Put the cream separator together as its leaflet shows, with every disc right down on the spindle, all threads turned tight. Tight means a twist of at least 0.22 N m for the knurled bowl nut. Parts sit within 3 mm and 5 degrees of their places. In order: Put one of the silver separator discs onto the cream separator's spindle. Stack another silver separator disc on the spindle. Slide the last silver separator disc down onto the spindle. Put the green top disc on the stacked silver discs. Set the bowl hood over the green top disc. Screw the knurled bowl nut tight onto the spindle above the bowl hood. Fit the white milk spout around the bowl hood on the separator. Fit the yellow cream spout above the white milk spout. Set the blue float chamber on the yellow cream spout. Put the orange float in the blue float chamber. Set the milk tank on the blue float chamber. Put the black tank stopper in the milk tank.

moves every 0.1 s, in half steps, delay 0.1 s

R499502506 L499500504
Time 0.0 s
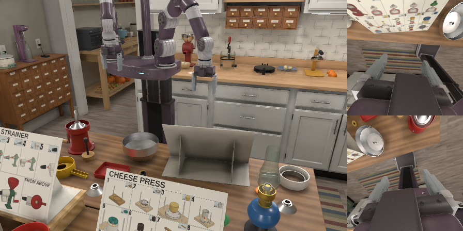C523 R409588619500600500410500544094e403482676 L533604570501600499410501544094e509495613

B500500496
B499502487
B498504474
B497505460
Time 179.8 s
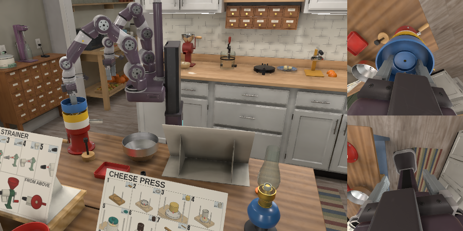C523 R388620693500600500509500600094e434514720 L358629592501600500456500590062e405525618

L500500502
L499500504
hold
hold
hold
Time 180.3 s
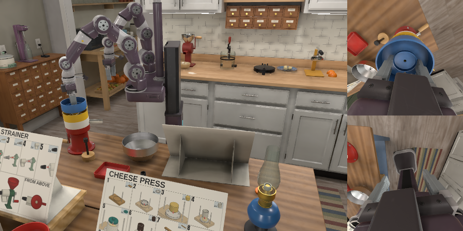C523 R388620693500600500509500600094e434514720 L358629592501600500456500590062e405525618

L501502504
L501508504
L503512505
L503512505
L503510505
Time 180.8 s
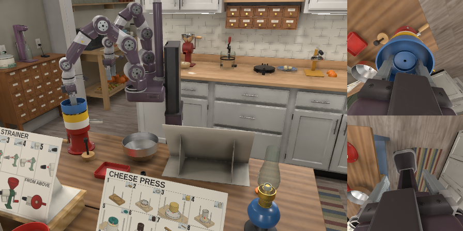C523 R388620693500600500509500600094e434514720 L358631592501600500456500590062e404526617

L501510504
L501510504
L501512504
L504512503
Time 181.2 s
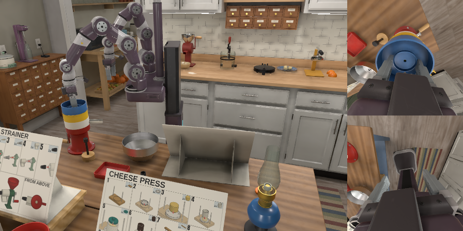C523 R388620693500600500509500600094e434514720 L358633592501600500456500590062e403527617

L504510503
R503502505 L503500505
R502502502
hold
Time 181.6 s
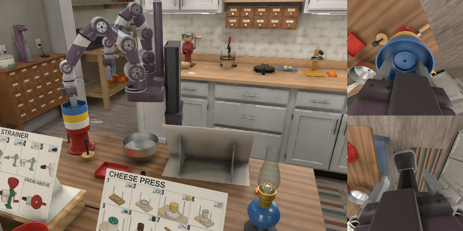C523 R389620693500600500509500600094e434514720 L358634593501600500456500590062e403527617

hold
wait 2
L502500502500500500513
hold
hold
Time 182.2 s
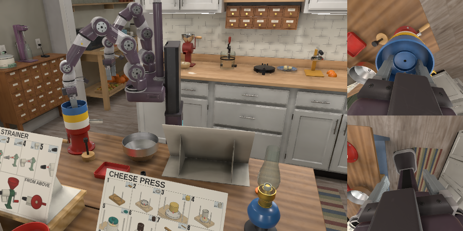C523 R389619693500600500509500600094e434514720 L358634592501600500456500590068e403527617

hold
L503494505
L501478504
L501458504
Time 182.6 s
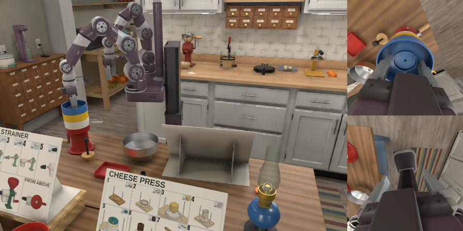C523 R388619693500600500509500600094e434514720 L358632592501600501456500590075e404526617

L500442502
L493438495500506502460
L480448480497518504460
L468462467496526507460
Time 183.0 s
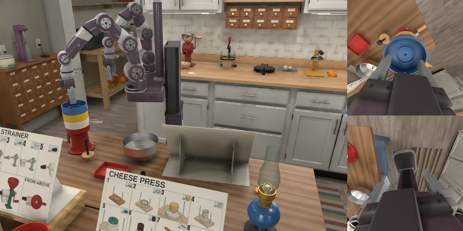C523 R389619693500600500509500600094e434514720 L356621591500600500460500592057e408523619

L463478460496528509500
L465490462496528509500
L471496472498524510500
L481498484498516508500
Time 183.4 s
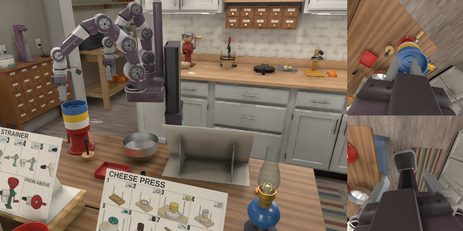C523 R388619693500600500509500600094e434514720 L349616582493600499479500598033e407524616

hold
hold
hold
hold
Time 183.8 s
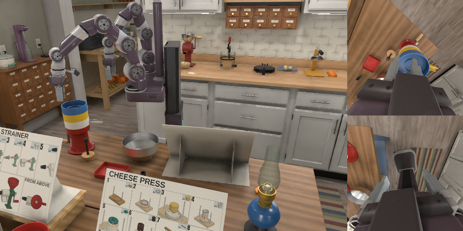C523 R389619693500600500509500600094e434514720 L347616581491600499484500599033e406524615

hold
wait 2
B498501503
B492503512
B483505526
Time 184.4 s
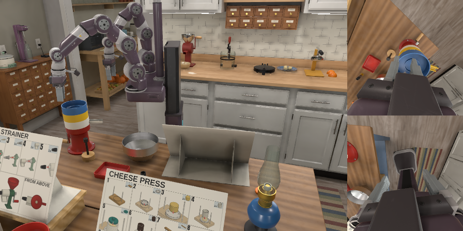C523 R389620692500600500508500600094e434514720 L348616580491600498483500599033e406524615

B474508540
B466510553
B459511562
B455513569
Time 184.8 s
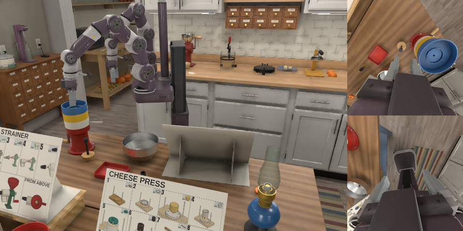C523 R398620679500600500495500600094e441513713 L373616562492600497470500596033e425524605

B453514573
B453514574
B455514570
B459513564
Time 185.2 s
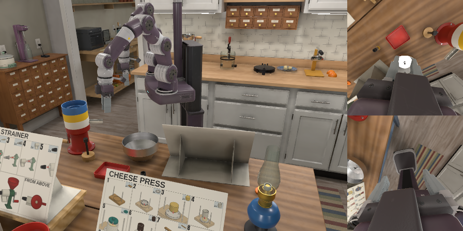C523 R421619659500600500474500596094e454513703 L421616539492600496451500587033e462524593

B466510554
B474508542
B482506528
B491503514
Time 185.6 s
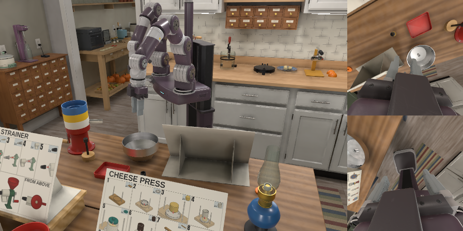C523 R438619649500600500460500591094e465513696 L456616531492600494438500579033e490524589

B495503509
B493509517
L505500504 B486516531
B479522545
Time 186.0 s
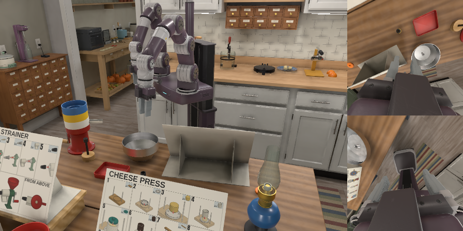C523 R441620645500600500455500589094e468513693 L465616528494600494434501576033e498524587

B474528556
B469533565
B466534570
B466534572
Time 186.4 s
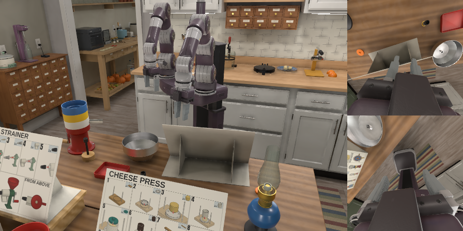C523 R465620627500600500440500580094e480513681 L509616516494600493422500563033e527524582

B466535572
B468532569
B471528561
B476524549
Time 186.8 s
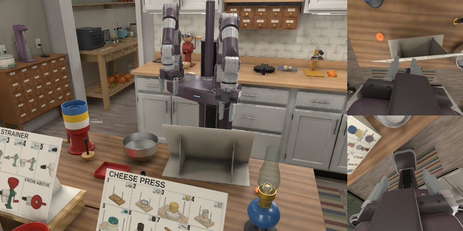C523 R491620613501600500425500566094e498513669 L557616513496600492411500545033e565524582

B483519536
B491511522
hold
hold
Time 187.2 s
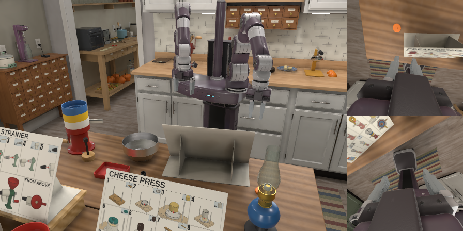C523 R509619609499600500419500558094e509513664 L584616516496600491407499536033e586524585

hold
hold
hold
hold
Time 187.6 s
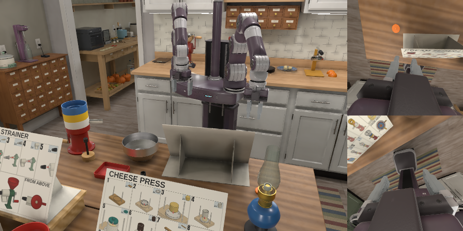C523 R507620609500600500419500559094e509513664 L582616516497600491407500537033e586524585

hold
hold
hold
hold
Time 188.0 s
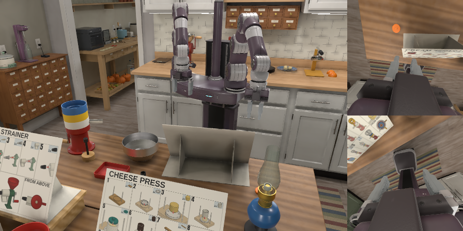C523 R507620609500600500419500559094e509513664 L582616516497600492407500537033e586524585

R502502506 L506504487496508501500
L511510464492518503500
L515520440491526505500
L517534422489532506500
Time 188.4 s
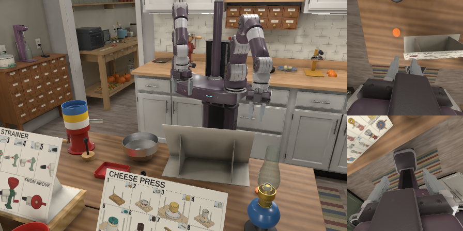C523 R507620609500600500419500559094e509513664 L583617510494599489411500545033e587525583

L519548415487534507500
L520556419488534508500
L519564429488534508500
L519572440486534509500
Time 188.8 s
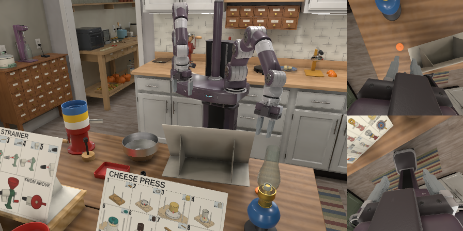C523 R507620609500600500419500559094e509513664 L587628492486598485425499566033e591537568

L518580455487534511500
L517588471489534510500
L516596490489534510500
L512600509491532512500
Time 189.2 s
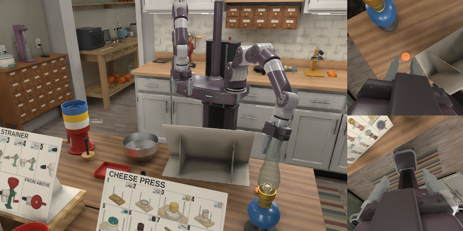C523 R507620609500600500419500559094e509513665 L591645482474595483444499583033e597553556

L507604525493528511500
L502602535493524509500
L501598540494518506500
L499590539496514506500
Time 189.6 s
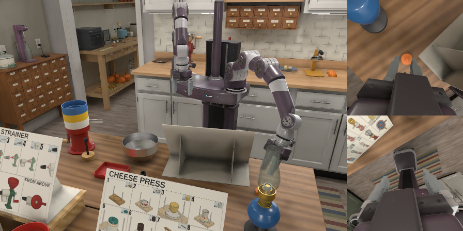C523 R507620609500600500419500559094e509513665 L592667486464592486462500593033e603569551

L499570528497508503500
L500546517
L499522509
L498506507500500500500
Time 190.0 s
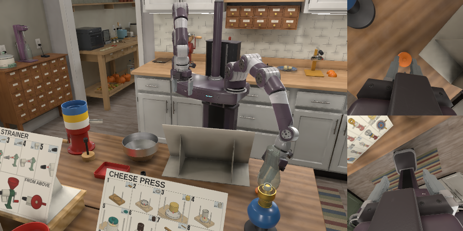C523 R507620609500600500419500559094e509513665 L592681490462591487467500594033e605579550

hold
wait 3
L502498506
hold
hold
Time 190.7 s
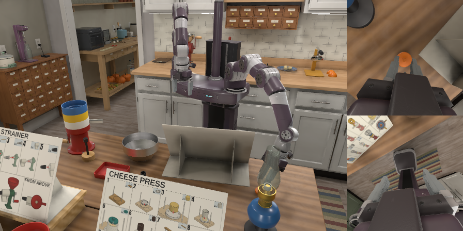C523 R507620609500600500419500559094e509513664 L592681490462591487467500594033e605580550

hold
L501518508
L501534508
L500540506
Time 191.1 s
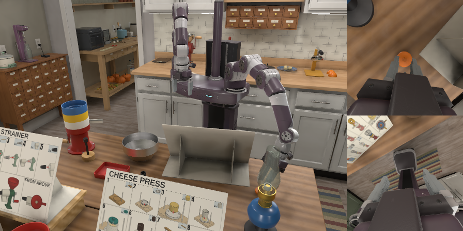C523 R507620609500600500419500559094e509513665 L592684490462591487467500594033e605581550

L500536506
L500528506
L500518506
L498508507
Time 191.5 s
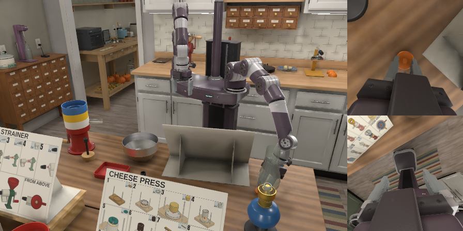C523 R507620609500600500419500559094e509513665 L593691490461591487467500594033e605588549

L498502507
hold
L499498504500500500467
hold
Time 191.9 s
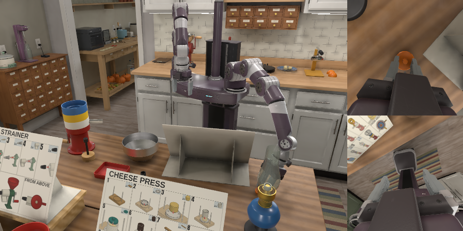C523 R507620609500600500419500559094e509513665 L593692490462591487467500594033e605589549

hold
hold
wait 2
L500480506
L500460506
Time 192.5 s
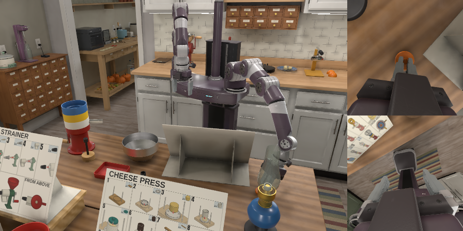C523 R507620609500600500419500559094e509513665 L593692490462591487467500594013e605589549

L499434503
L497414497
L490406483501498502500
L482406468501494502500
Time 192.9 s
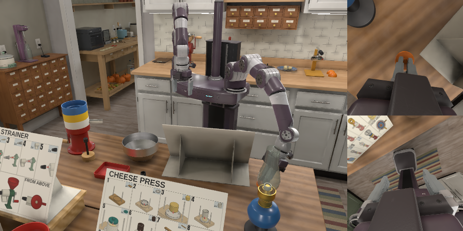C523 R507620609500600500419500559094e509513664 L592679489462591486467500594013e605578550

L473410461500490500500
L463412462500488500500
L452414473501488502500
L443414484501486502500
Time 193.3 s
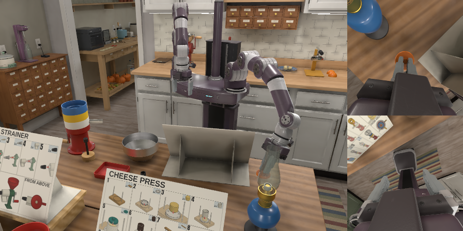C523 R507620609500600500419500559094e509513664 L587659481463592484460500592013e600567551

L441416500500484500500
L439416513500484500500
L438420528500484500500
L442424540501484502500
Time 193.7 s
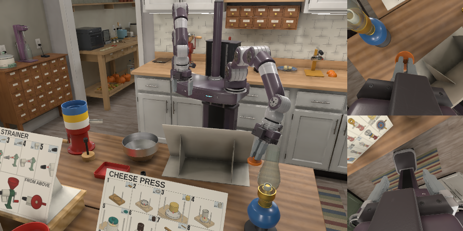C523 R507620609500600500419500559094e509513665 L574641479465591480449500586013e592554555

L445424549501486502500
L449424554501486502500
L457428553502486499500
L464432547502488499500
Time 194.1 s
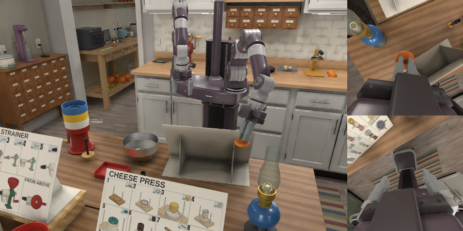C523 R507620609500600500419500559094e509513664 L561623489468591474438500579013e584534571

L473446531503492501500
L483464519501494502500
L493484509
hold
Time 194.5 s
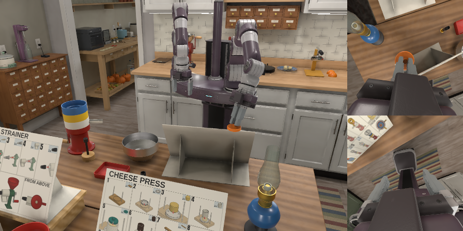C523 R507620609500600500419500559094e509513664 L556613494469591473433500575013e582530577

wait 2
L502500506
hold
L502500506
hold
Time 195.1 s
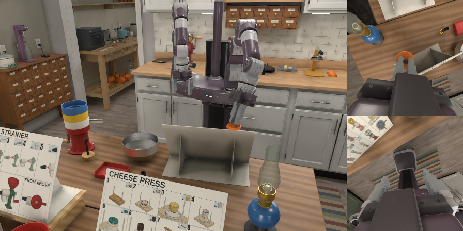C523 R507620609500600500419500559094e509513664 L556612494469591473433500574013e582529577

L502500506
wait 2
B500498499
B502492494
B505483488
B507474482
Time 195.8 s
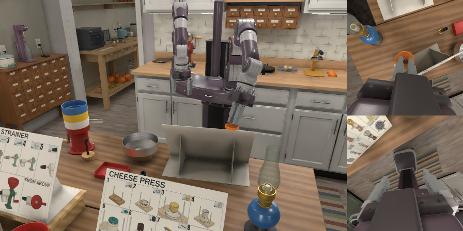C523 R505620610500600500420500560094e508513665 L553612495468591473434499575013e580529577

B509465475
B511457470
B512450465
B513444461
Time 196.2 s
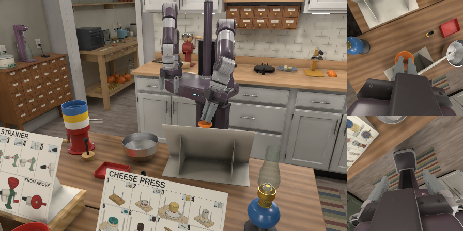C523 R481620623500600500426500567094e489513678 L518612504467591476441499581013e553529584

B514440458
B515436455
B515433453
L501500506 B516432452
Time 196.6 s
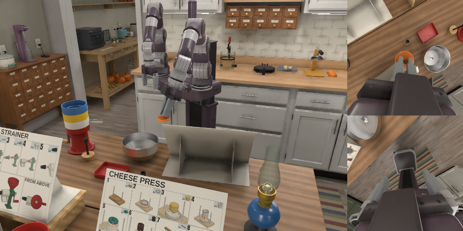C523 R455620642500600500434500575094e472513693 L478612519464591480451499587013e526529592

B516432453
B515435454
B514437456
B514441458
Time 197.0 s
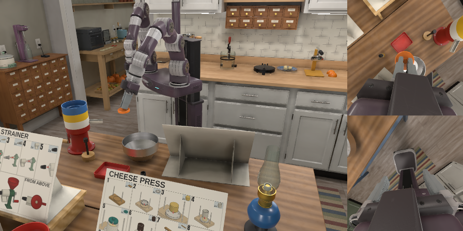C523 R426620668500600500445500583094e450513716 L431612544462591486464500593013e489529609

B511445460
B509452466
B509460472
B509468478
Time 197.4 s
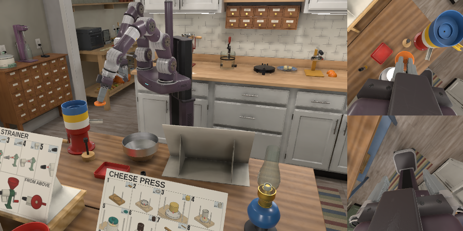C523 R405620695500600500456500590094e431514741 L395612571461591490476500597013e455530631

B507478485
B504487491
B502495496
hold
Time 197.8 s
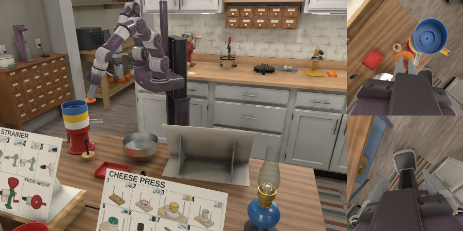C523 R400620701500600500458500591094e427514747 L386612577460591492479499598013e448530636

hold
hold
hold
hold
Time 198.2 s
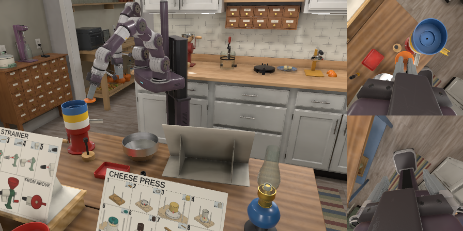C523 R400620701500600500458500591094e427514747 L386612577460591492479499598013e447530636

hold
hold
L487500509500494500500
L467500517500486500500
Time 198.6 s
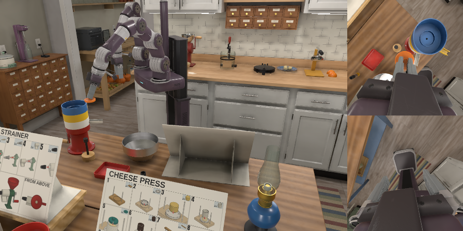C523 R400620701500600500458500591094e427514747 L385612578460591491477499597013e447530636

L442498527500478500500
L427498535500472500500
L420500544500468500500
R502502504 L420504550500466500500
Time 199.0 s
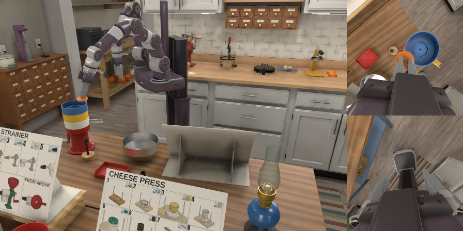C523 R400620701500600500458500591094e427514747 L372612583463592485461499592013e441531639

L436518550500470500500
L451534545499476502500
L472546529499484502500
L490552515
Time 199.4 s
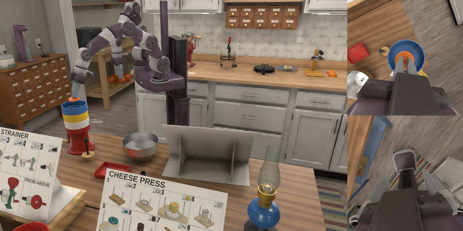C523 R400620701500600500458500591094e427514747 L359617592467592478443500582013e432534644

L502546507502498501500
L503534505
L503516505
L503504505
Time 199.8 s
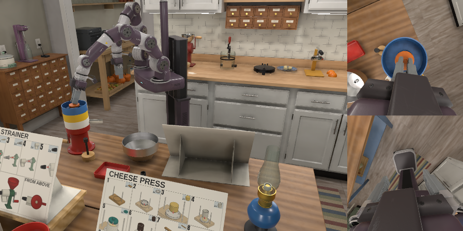C523 R400620701500600500458500591094e427514747 L358626592467592478442499581013e428538643

hold
hold
hold
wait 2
L499500504
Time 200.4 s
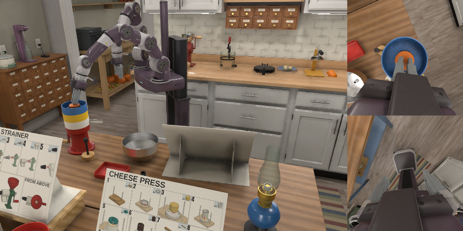C523 R400620701500600500458500591094e427514747 L358625593467592478442499581013e429538643

hold
hold
hold
L503504505
L503508505
